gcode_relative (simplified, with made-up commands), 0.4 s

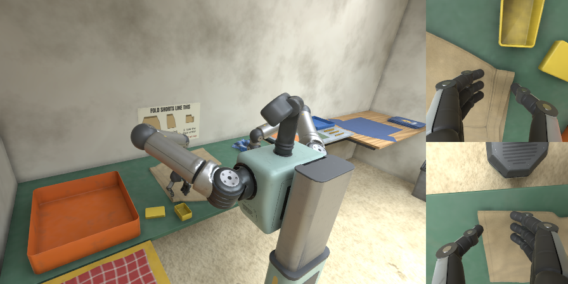R 398 -204 55, 1 0 -100, 0 100 0, 48, tips 0 -34 145, 23 32 147, 0 32 147, -23 32 147. L 515 194 52, 0 1 -100, 1 100 1, 48, tips 0 34 145, 23 -31 146, 0 -31 146, -23 -31 146. Base. Camera -414 632 830, 75 -52 -42, -54 -84 7

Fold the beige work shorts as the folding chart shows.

T1 G91 G1 X0.1 Y0.9 Z-1.2
T2 G91 G1 X0.1 Y0.4 Z-1.8 A0.0 B0.0 C0.0 S47.2
